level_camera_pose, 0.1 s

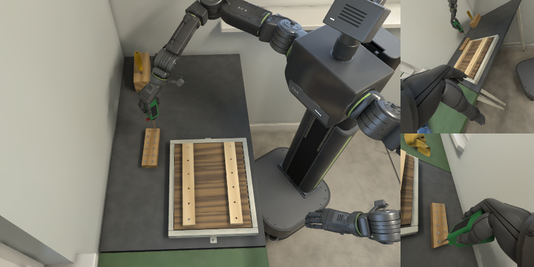R -189 1010 769, -4 100 0, -69 -3 -72, 36, tips 10 13 106, 21 61 109, 1 62 110, -14 60 105, -27 44 93. L 371 976 307, 0 100 0, 88 1 -47, 81, tips 13 10 103, 18 -89 104, 3 -90 105, -11 -90 102, -24 -88 86. Base. Camera 1993, 0 84 54, 100 0 0
R453752442496600500431497428036t500500500i500500500m500500500r500500500l500500500 L593744327500600500588501453081t500500500i500500500m500500500r500500500l500500500 B500500500

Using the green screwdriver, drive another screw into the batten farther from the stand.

R453754442497600500430498428021t498519497i499496500m501491498r502489497l503500500 L593744327500600500588500453081
